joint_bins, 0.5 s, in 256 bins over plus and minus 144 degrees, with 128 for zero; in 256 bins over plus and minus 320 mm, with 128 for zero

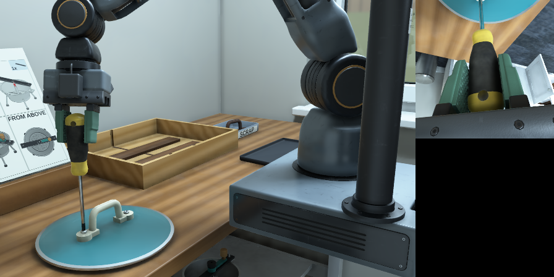R joints -45 24 99 20 54 89, 358 371 200, -15 24 -96, -82 -57 -2, 32. Torso joints 519. Base. Camera -207 797 368, 56 -79 -25, -81 -58 -1

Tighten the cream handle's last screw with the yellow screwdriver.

127 133 120 124 140 98 59 128 128 128 128
